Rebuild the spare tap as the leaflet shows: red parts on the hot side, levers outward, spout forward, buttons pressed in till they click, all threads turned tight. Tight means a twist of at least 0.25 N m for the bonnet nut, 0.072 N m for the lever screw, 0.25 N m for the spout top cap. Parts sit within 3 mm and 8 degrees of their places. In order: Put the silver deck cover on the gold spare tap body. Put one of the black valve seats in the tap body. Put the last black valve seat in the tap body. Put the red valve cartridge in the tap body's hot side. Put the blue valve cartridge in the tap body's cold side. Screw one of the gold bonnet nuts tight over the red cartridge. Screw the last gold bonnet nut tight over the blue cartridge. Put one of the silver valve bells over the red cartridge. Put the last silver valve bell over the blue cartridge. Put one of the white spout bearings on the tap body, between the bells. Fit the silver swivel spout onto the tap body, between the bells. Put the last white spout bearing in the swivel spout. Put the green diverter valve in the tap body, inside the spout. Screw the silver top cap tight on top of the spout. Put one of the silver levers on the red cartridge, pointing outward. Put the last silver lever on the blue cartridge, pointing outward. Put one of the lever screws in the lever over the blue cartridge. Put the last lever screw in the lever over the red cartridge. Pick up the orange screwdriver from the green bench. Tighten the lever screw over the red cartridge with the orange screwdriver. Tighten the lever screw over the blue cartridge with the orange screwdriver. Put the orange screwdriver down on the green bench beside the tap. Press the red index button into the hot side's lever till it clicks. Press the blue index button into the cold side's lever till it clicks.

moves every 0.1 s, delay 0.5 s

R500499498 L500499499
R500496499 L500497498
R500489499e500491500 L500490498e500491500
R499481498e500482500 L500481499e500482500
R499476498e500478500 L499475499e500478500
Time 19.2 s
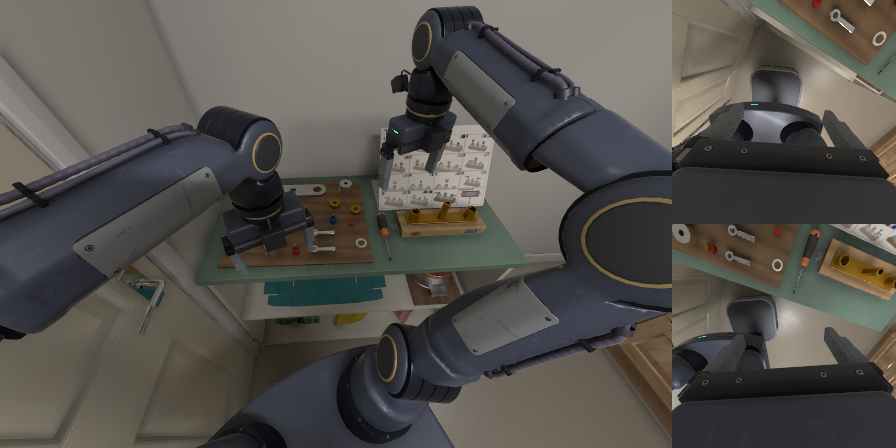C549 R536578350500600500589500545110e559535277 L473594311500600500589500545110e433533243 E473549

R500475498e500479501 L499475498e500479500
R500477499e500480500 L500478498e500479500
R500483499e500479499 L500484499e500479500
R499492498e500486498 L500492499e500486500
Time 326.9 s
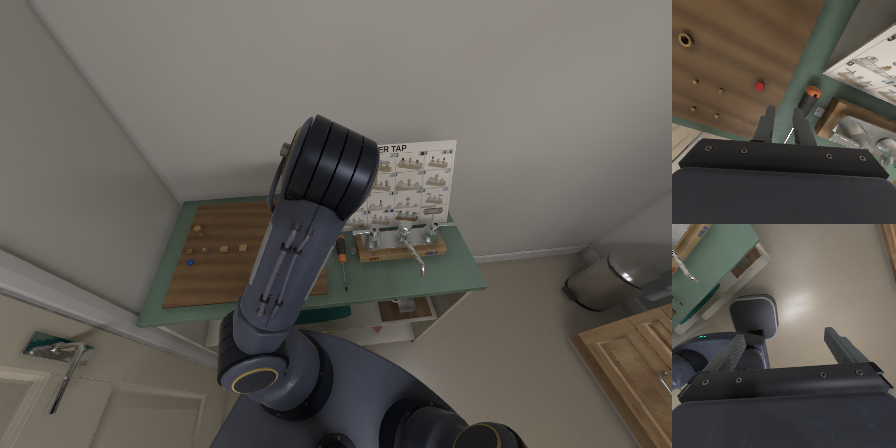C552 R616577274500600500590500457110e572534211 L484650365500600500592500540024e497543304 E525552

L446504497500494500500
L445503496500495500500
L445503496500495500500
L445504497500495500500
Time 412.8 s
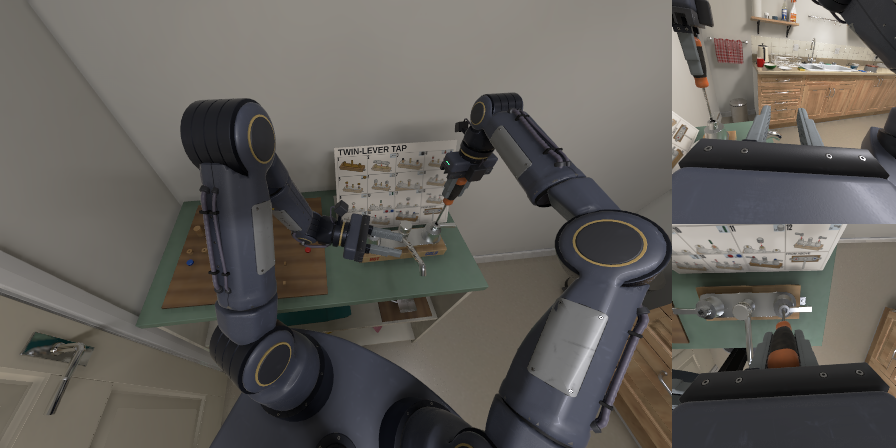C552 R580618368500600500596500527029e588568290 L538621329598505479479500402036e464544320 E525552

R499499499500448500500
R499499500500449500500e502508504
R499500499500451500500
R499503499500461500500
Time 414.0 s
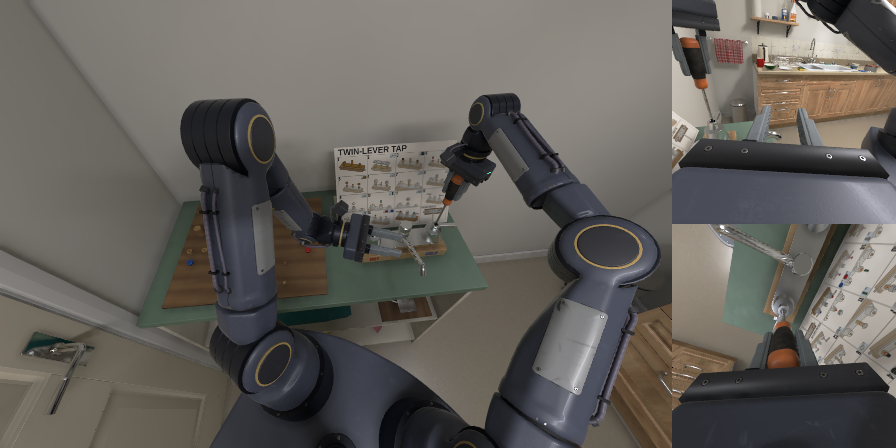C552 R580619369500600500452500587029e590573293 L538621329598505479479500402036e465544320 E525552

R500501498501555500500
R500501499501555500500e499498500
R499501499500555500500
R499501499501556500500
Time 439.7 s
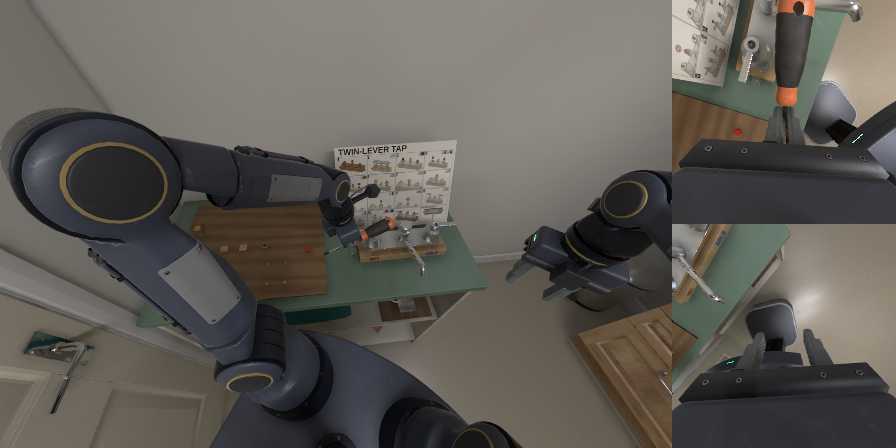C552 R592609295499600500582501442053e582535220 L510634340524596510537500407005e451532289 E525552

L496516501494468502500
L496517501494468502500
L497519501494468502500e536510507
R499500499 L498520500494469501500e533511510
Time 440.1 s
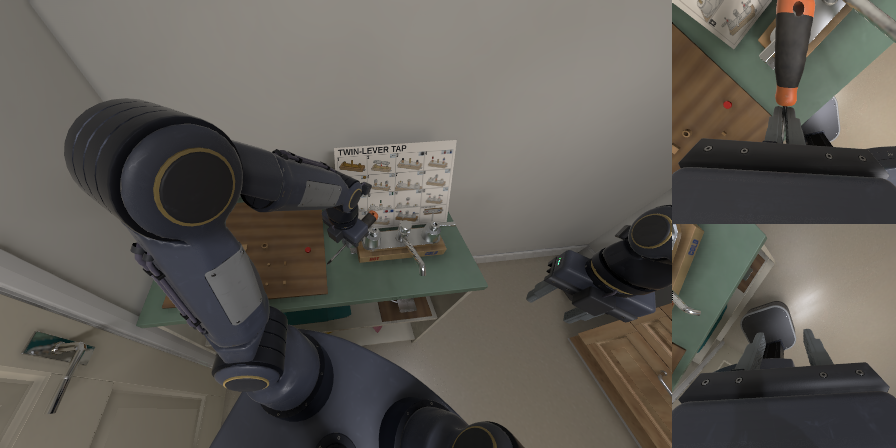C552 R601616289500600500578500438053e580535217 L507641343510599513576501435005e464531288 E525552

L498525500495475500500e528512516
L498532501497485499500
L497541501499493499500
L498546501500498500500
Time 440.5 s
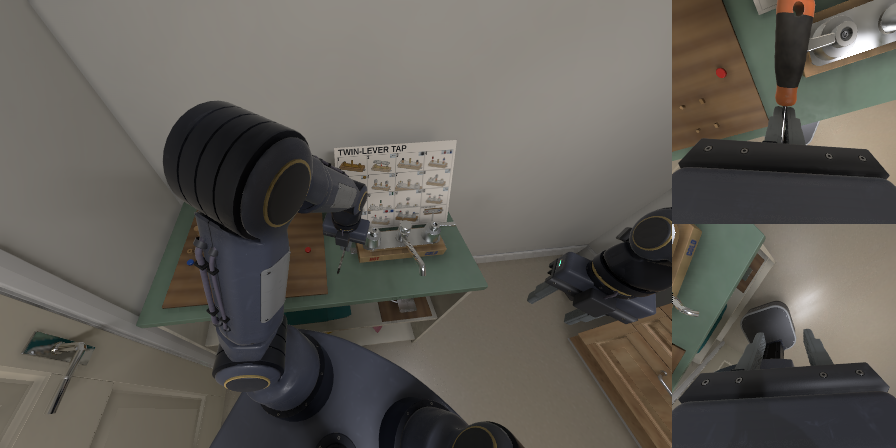C552 R602616289499600500578501438053e580535217 L506648344501600507597500477005e479533290 E525552

L499542500
L499532500
L499519499
L499508499
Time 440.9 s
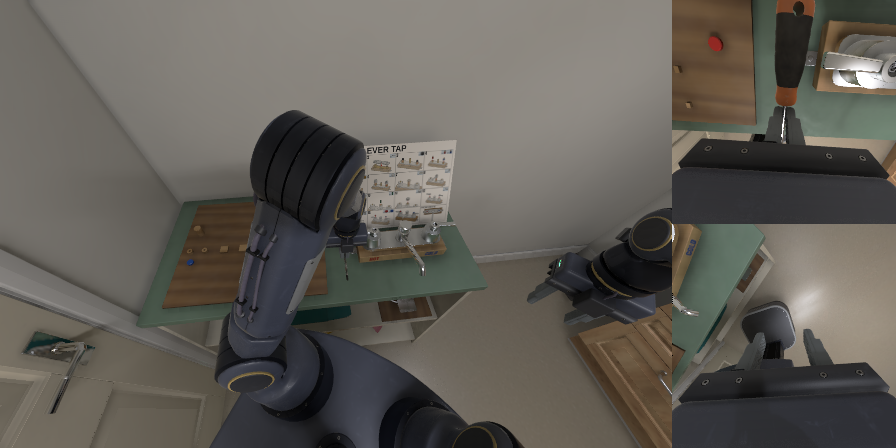C552 R602616289500600500578501438053e580535217 L505661344500600500600500509005e492539297 E525552

L500502499
hold
hold
L499499500
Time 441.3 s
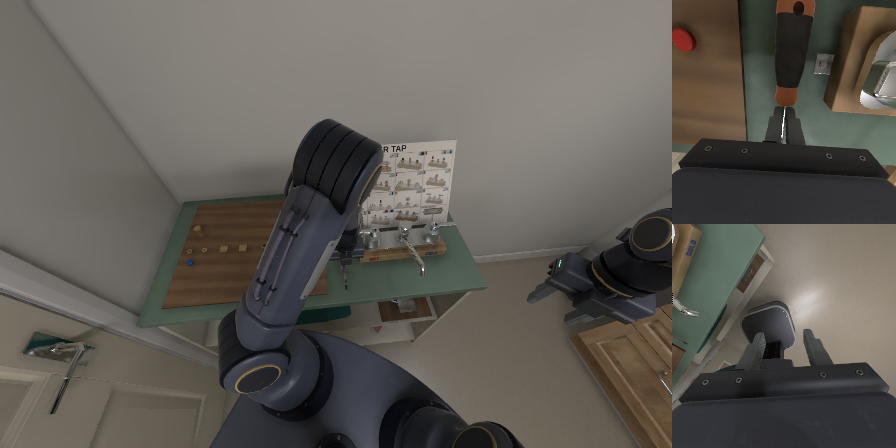C552 R601616289500600500578501438053e579535217 L505677345499600500600501510005e499548310 E525552

hold
hold
hold
R498499500 L498499500
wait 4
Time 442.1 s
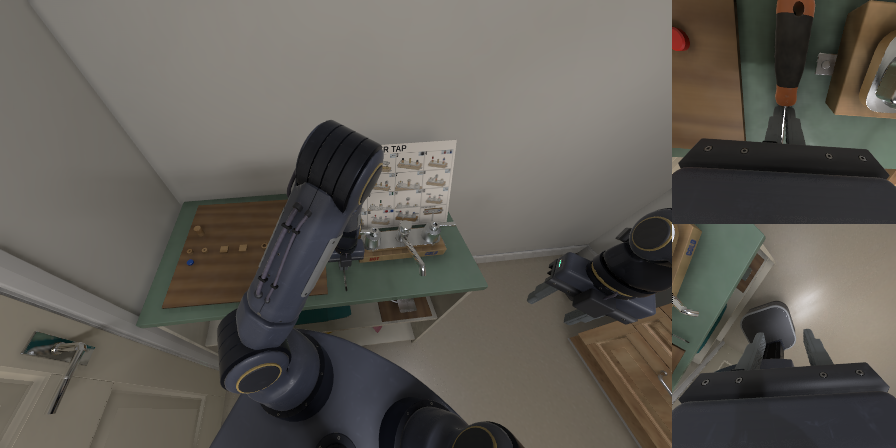C552 R601616289500600500578501438053e580535217 L505679345499600500600501509005e500549312 E525552

L500500499
L500501499500499499500
L500503499
L500505499
L500504499
L499499499
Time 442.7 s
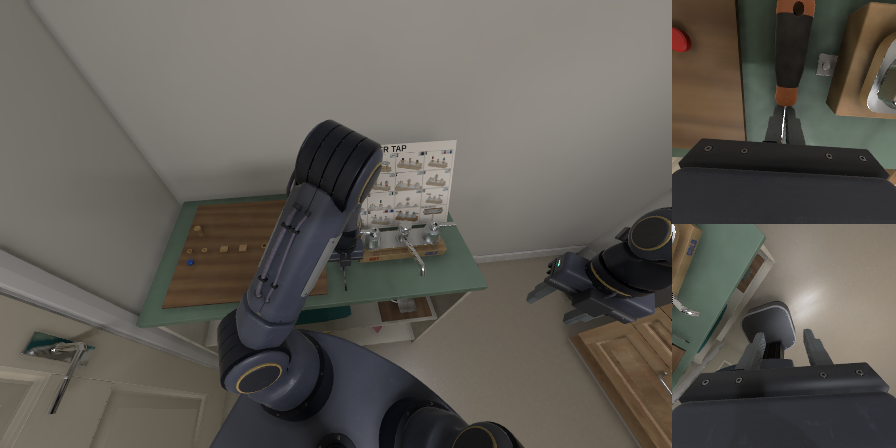C552 R601616289500600500578501438053e580535217 L505679345499600500600501509005e499549312 E525552

L499499500
hold
hold
hold
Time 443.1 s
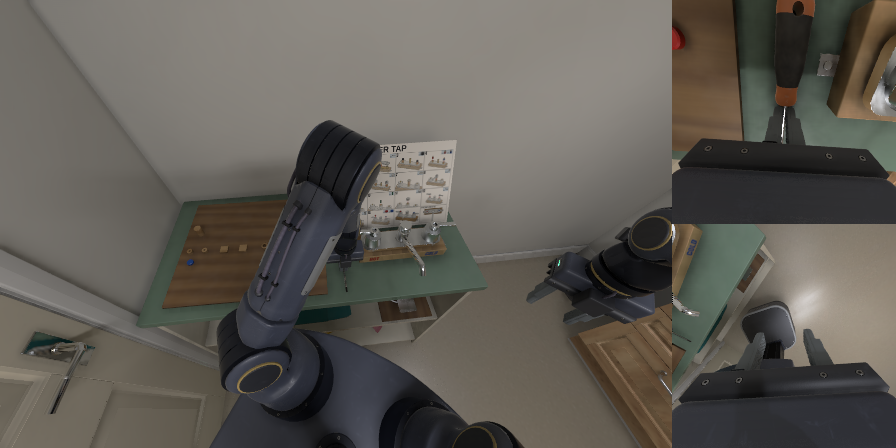C552 R601616289500600500578501438053e580535217 L505680345500600500599500511005e500550313 E525552

hold
L499499499500500500520
hold
hold
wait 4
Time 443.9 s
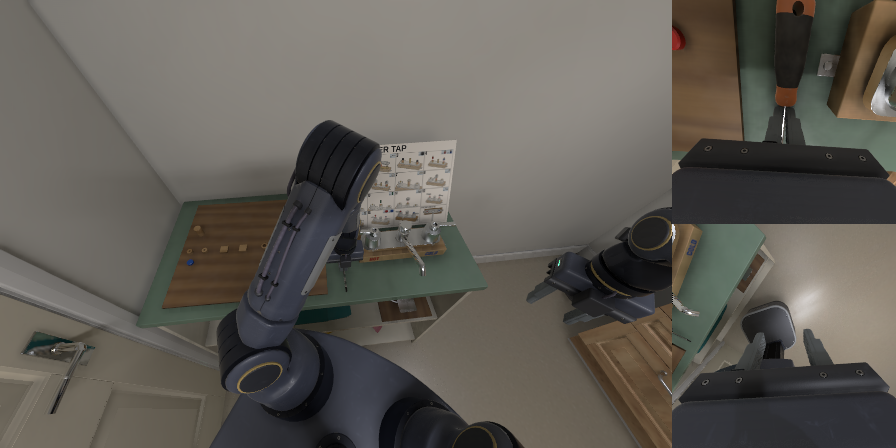C552 R601616289499600500578501438053e580535217 L505680345500600500599500510005e499550313 E525552

L500495499
L500487499
L497480501501501500500
L492478504501502500511
L480480510500504500500
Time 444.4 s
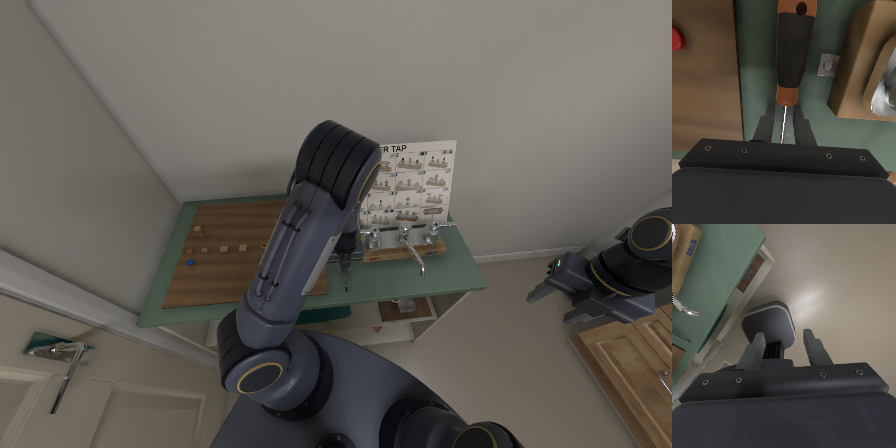C552 R601616289500600500578501438053e580535217 L505680345500600500599500510025e499550313 E525552

L465483518499507500500
L455487524500509500500
L451490526500510500500
L455494523500510501500
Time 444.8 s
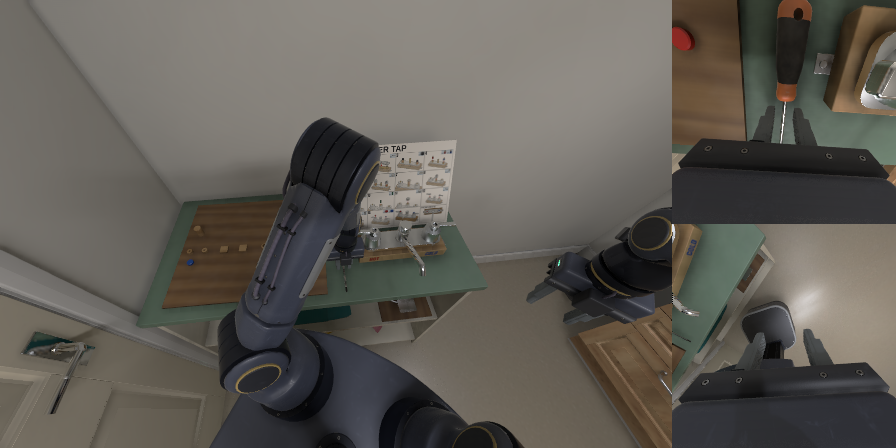C552 R601616289499600500578501438053e580535217 L505675345500600501600500510025e498547310 E525552

L461499521500508501500
L472505515500505500500
L485511507500503500500
L495511501
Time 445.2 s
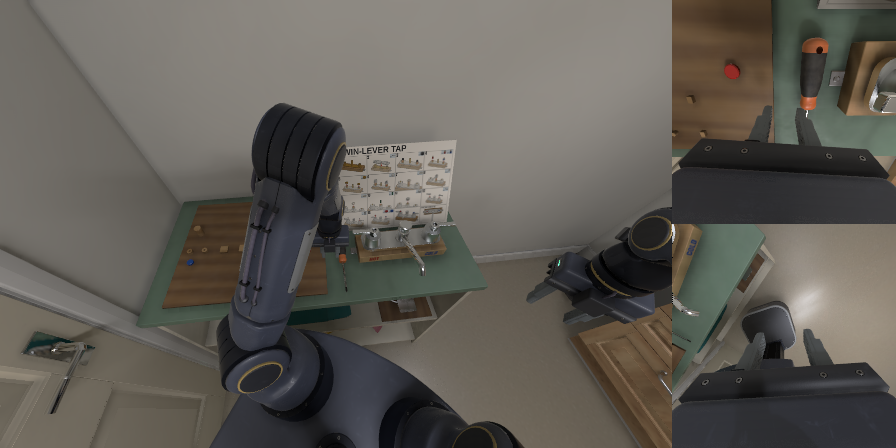C552 R601616289499600500578501438053e580535217 L492668352500600501600500500036e486543311 E525552

L499506500
hold
L500500499
hold
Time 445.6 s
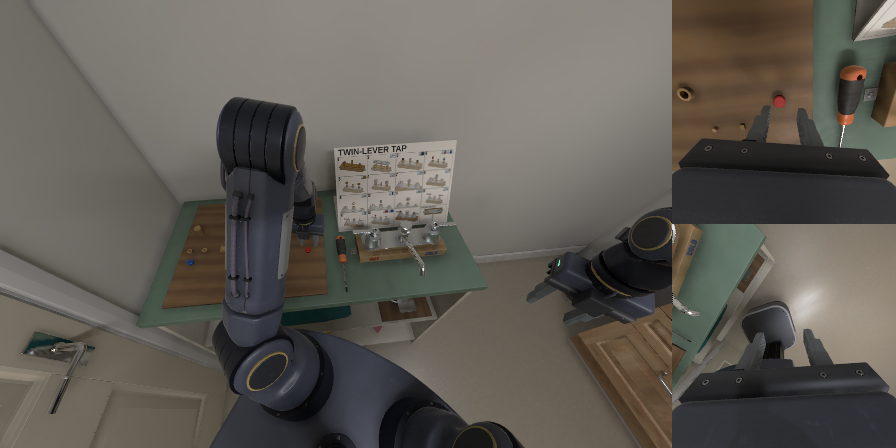C552 R601616289499600500578501438053e580535217 L476668361500600500599500488036e475544318 E525552

hold
hold
hold
L500503499
L500507498
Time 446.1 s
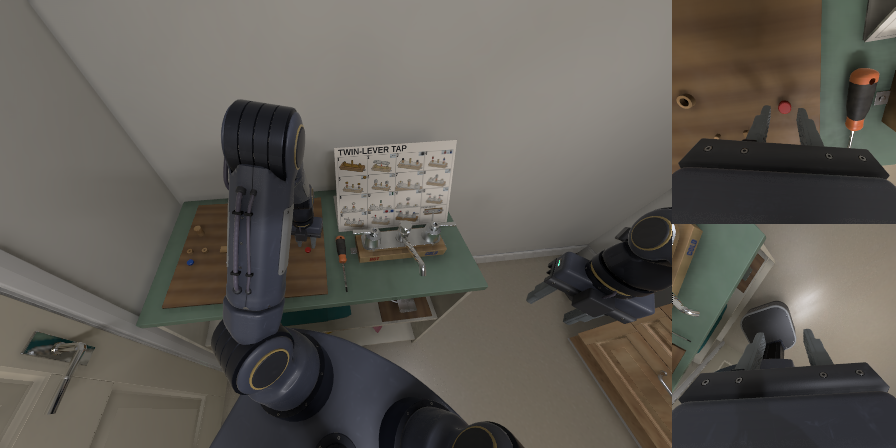C552 R601616289500600500578500438053e580535217 L474671362500600500599500487036e475546321 E525552

L500511498
L500512498
L500511498
L499508498
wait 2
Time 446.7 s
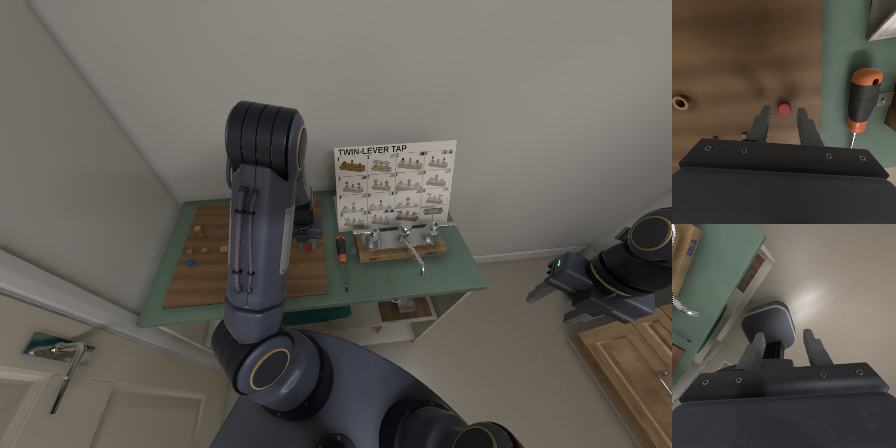C552 R601616289500600500578500438053e580535217 L474673362500600500599500487036e476546322 E525552

hold
L500500500500500500464
hold
hold
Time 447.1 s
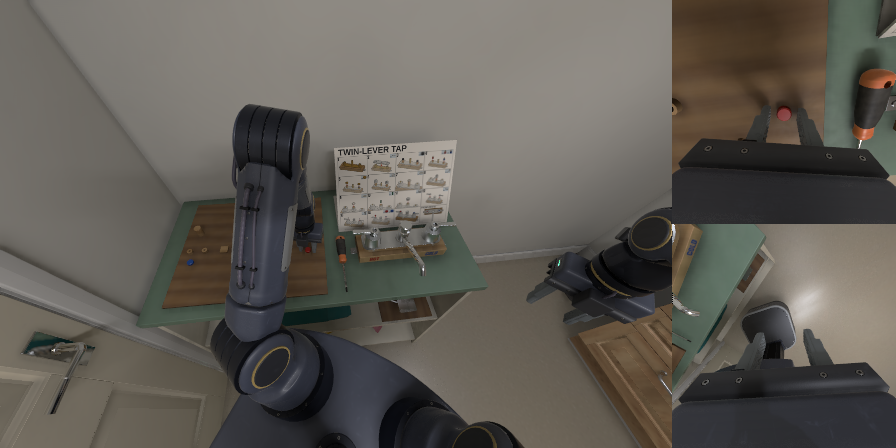C552 R601616289500600500578500438053e580535217 L474677361500600500599500487036e476549325 E525552

hold
hold
hold
hold
hold
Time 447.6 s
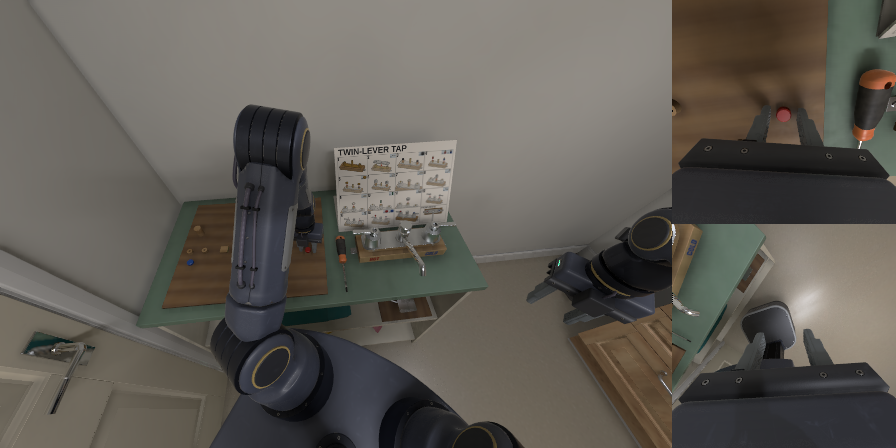C552 R601616289500600500578500438053e580535217 L475678361500600500599500487036e476549325 E525552

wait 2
L500491499
L502482499500502500500
L510469499500505500500
L518461500500507500500e505481471
L529460501500510500500
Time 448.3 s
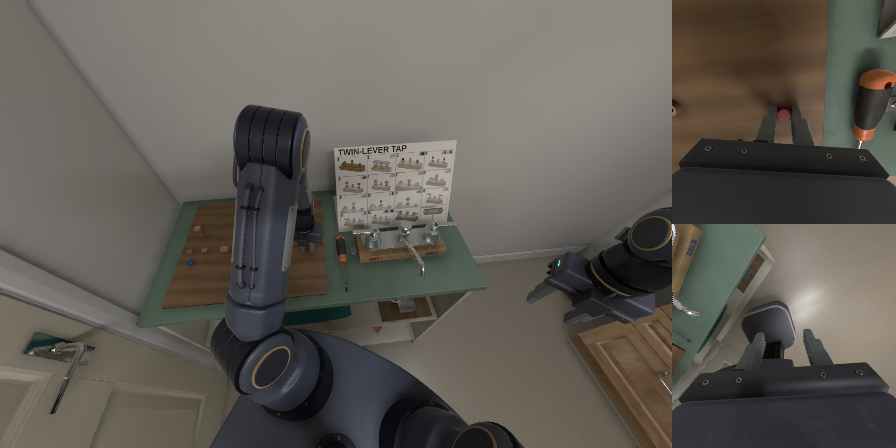C552 R601616289500600500578500438053e580535217 L475678361500600500599500487019e476549325 E525552

L539464501500512500500
L545470501500512500500
L548474502500512500500
L549478502500513500500
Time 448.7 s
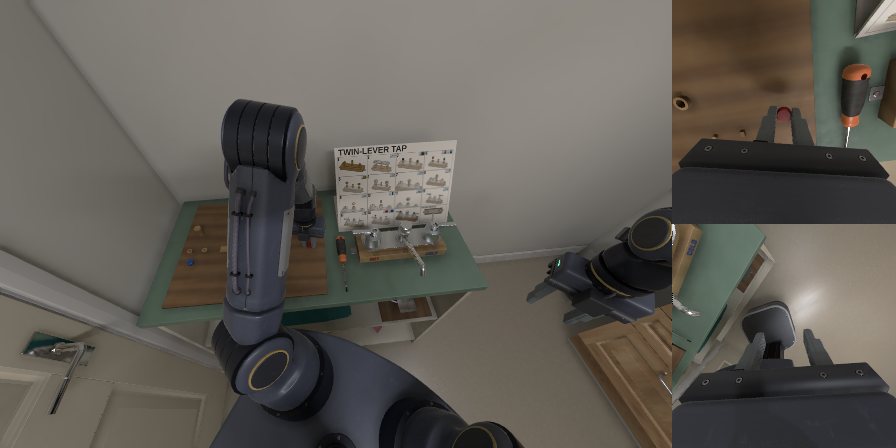C552 R601616289500600500578500438053e580535217 L478668361500600500598500482019e476545319 E525552

L549480502500513500500
L549482501500512500500
L550484502500511500500
L544493502500509499500
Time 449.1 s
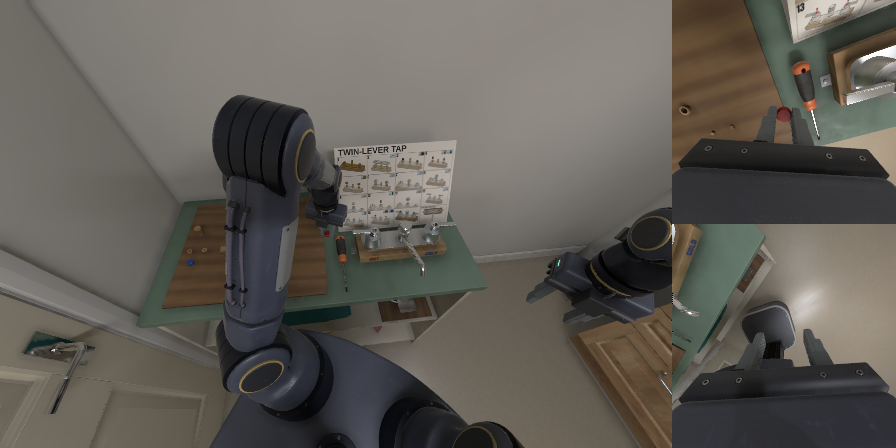C552 R601616289500600500578500438053e580535217 L495653362500600500594500466019e479540309 E525552

L535502501500507499500
L521510500e518510504
L509515500500502500500
L502512500
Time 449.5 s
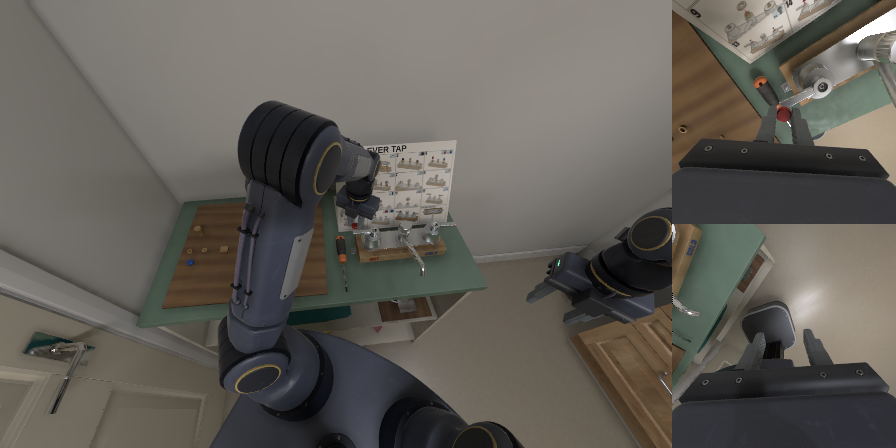C552 R601616289500600500578500438053e580535217 L517645363499600500586501449019e486540306 E525552

L499505500
hold
hold
hold
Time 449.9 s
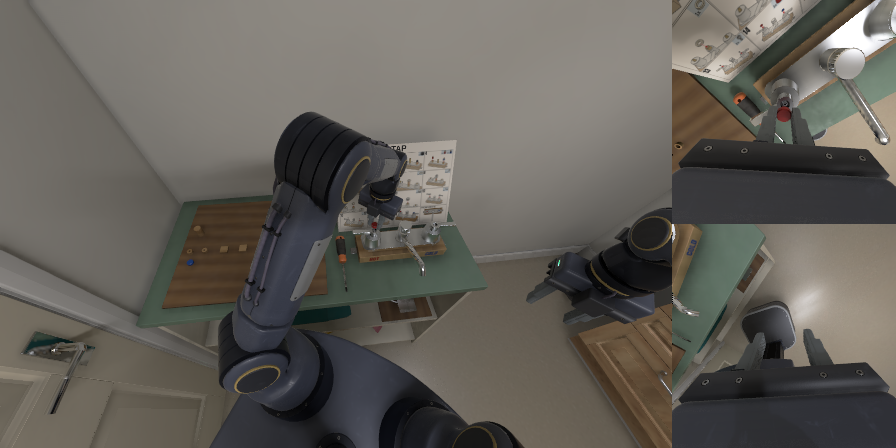C552 R601616289500600500578501438053e580535217 L529647364499600500581500442019e495544308 E525552

L499501500500501499500
L499502500
L499503500
L499504499
L499504499
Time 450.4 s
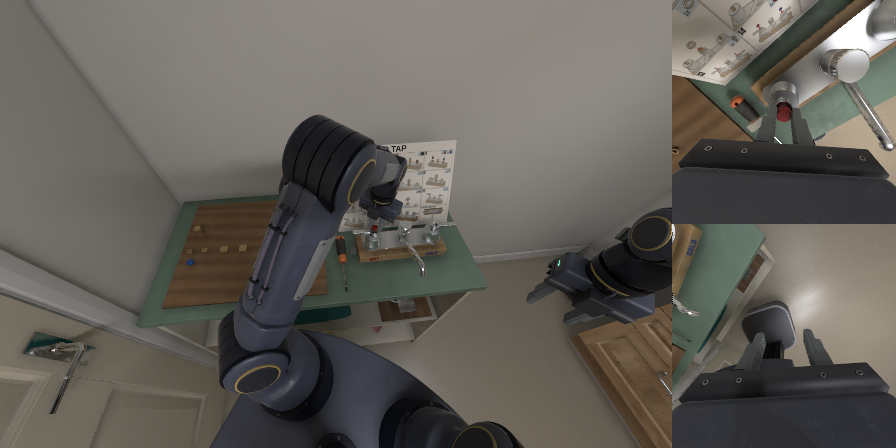C552 R601616289499600500578501438053e580535217 L530649364499600500581500441019e497546309 E525552

L499504499
L499503499
L499503499
L499505499
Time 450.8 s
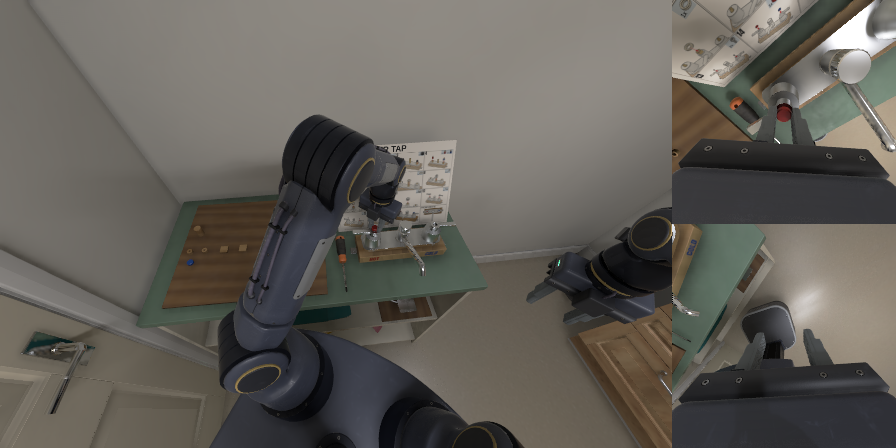C552 R601616289499600500578501438053e580535217 L530651364500600500580500441019e497546309 E525552

hold
hold
L499502499
L499500499500500500512
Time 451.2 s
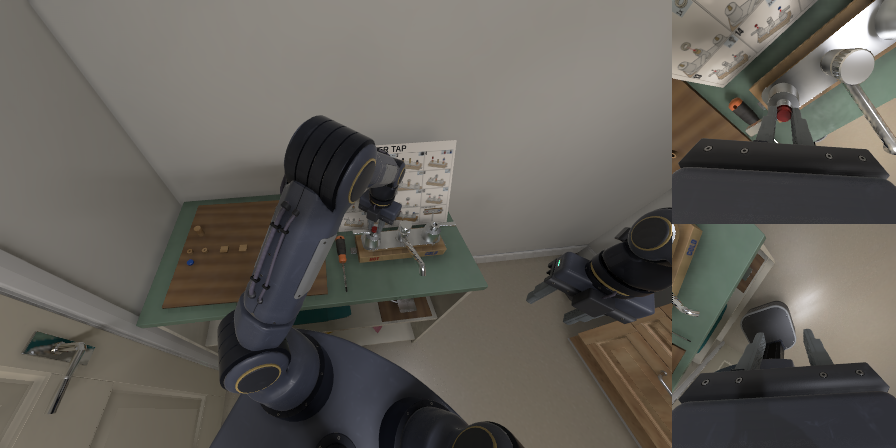C552 R601616289500600500578501438053e580535217 L530652364500600500580500441019e497547310 E525552

hold
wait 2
L499498500
L499491500
L496484499500499499500
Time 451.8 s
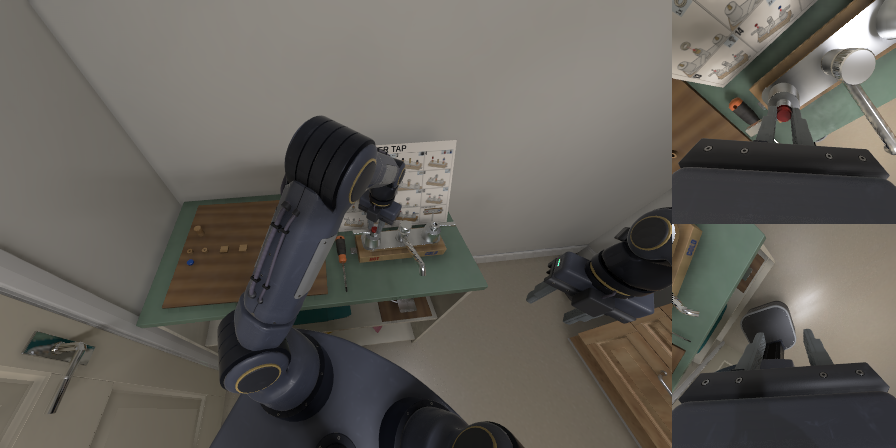C552 R601616289499600500578501438053e580535217 L530652364500600500580500441019e497547310 E525552

L486481497500496500500
L474481497500494500500
L461488495500492500500
L450496494500489500505
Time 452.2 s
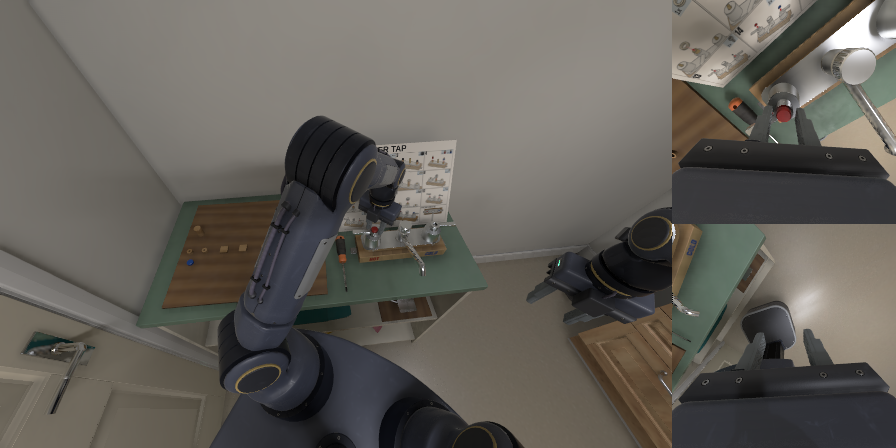C552 R601616289499600500578501438053e580535217 L530652364500600500580500441031e497547310 E525552

L446503494500488500500
L446506494500487500500
L446507494500486500500e479494495
L445508493500485500500
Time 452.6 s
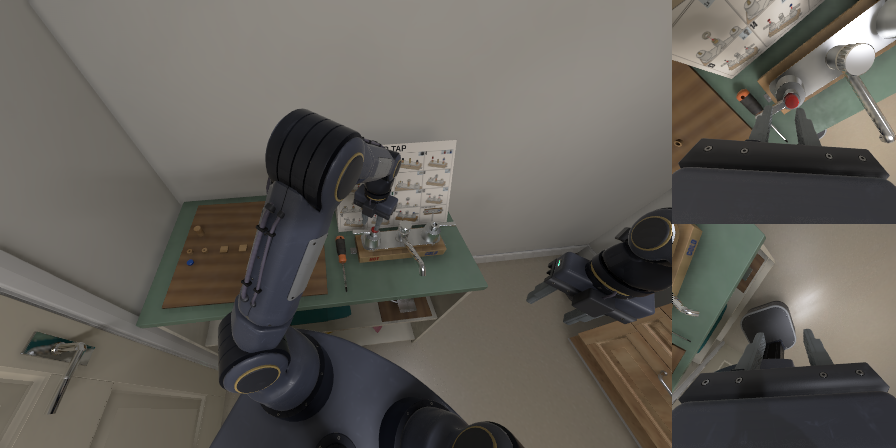C552 R601616289499600500578501438053e579535217 L524645363500600500583500445031e491542307 E525552

L447508493500485501500
L446508494500484501500
L445508494500483500500
L446508494500483500500
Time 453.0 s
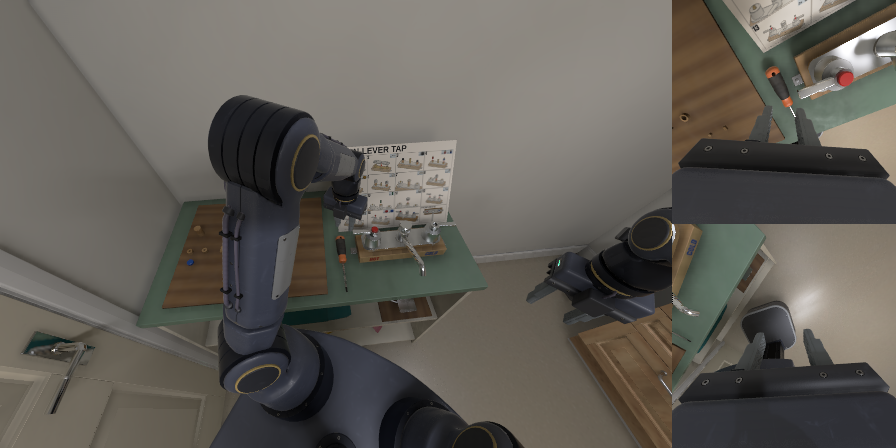C552 R601616289499600500578501438053e580535217 L503645361501600500592499460031e479537304 E525552

L448507493500483500500
L448507494500483501500
L446508493500483501500
L446508494500483500500
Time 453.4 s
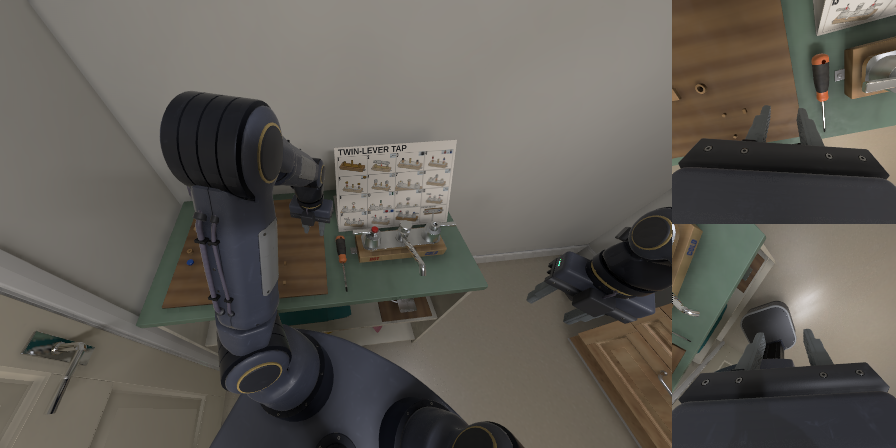C552 R601616289499600500578501438053e580535217 L482648359500600500598500479036e470535303 E525552

L447508494500483500500
L446508494500483501500
L448507494500484501500e490508516
L447507493500484500500e488510518
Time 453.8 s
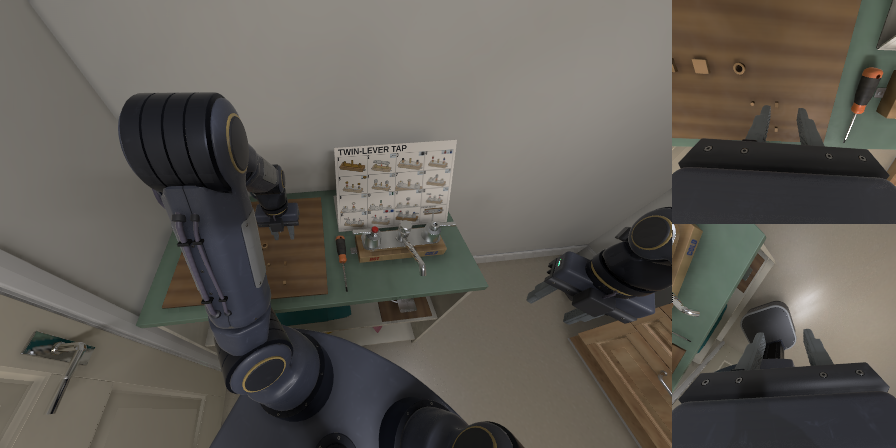C552 R601616289499600500578501438053e580535217 L457652357501600500600499508036e461535304 E525552

L447508493500485500500
L447508493500485500500
L447508493500485500500
L446508493500486501500
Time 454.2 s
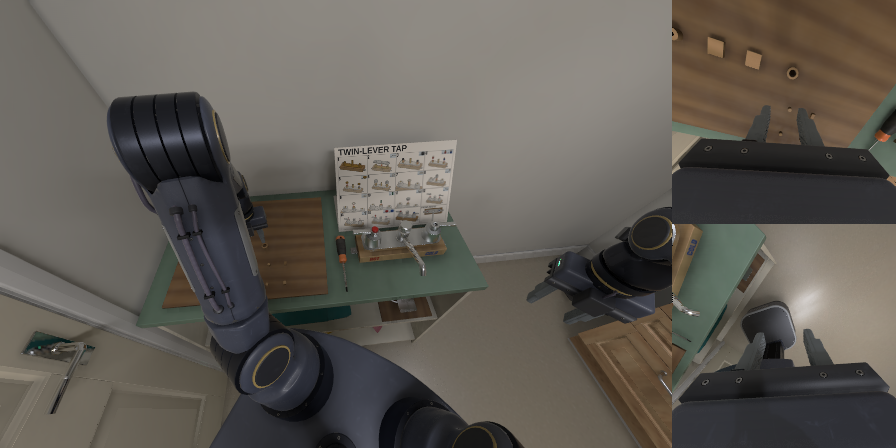C552 R601616289499600500578501438053e580535217 L433656354500600500594500533036e455538308 E525552

L446509494500487501500
L448510494501488501500
L455511494501490500500
L463512495500493500500
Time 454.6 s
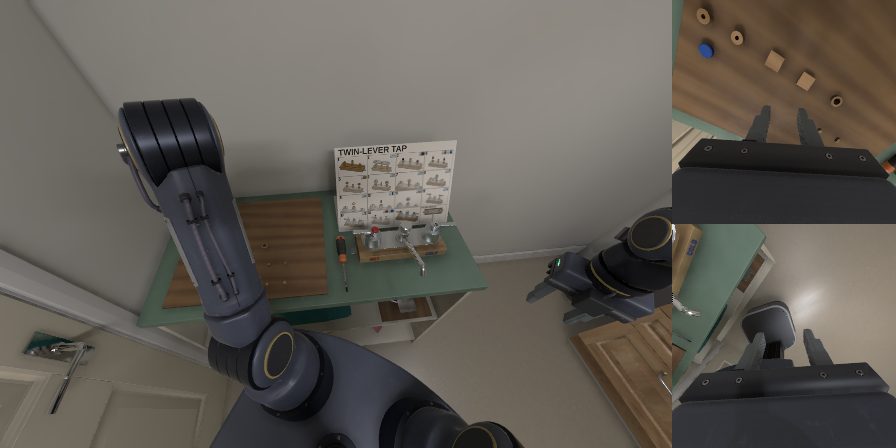C552 R601616289499600500578501438053e580535217 L411660352501600500584499554036e449543316 E525552

L476514496500496500500
L490513498501498501500
L498509499501499501500
hold
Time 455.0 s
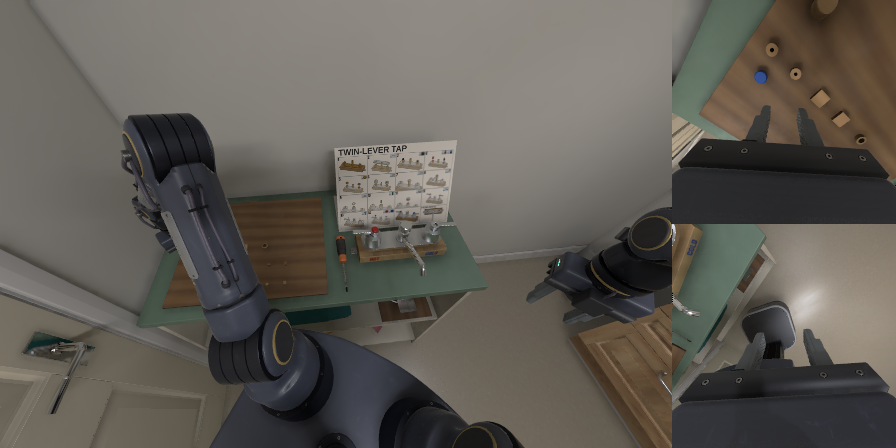C552 R601616289500600500578501438053e580535217 L388664350500600500572500570036e439552324 E525552

L500501499
hold
hold
hold
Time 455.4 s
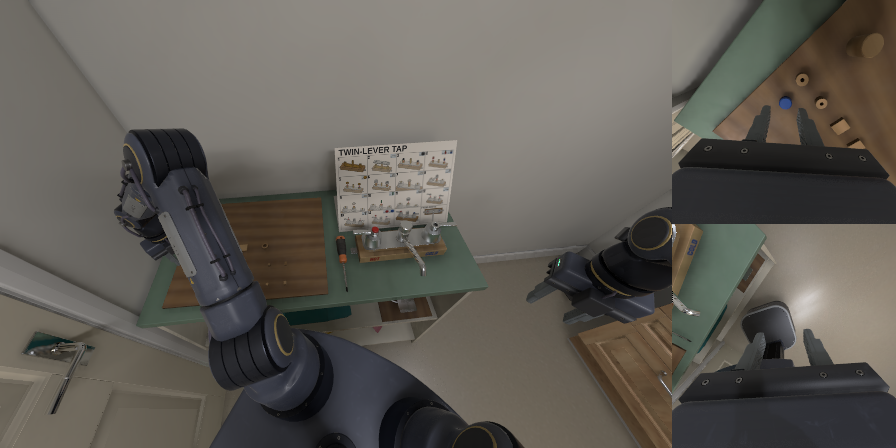C552 R601616289500600500578500438053e580535217 L377670348501600500567500575036e432559329 E525552

hold
L501499498
L502499498
hold
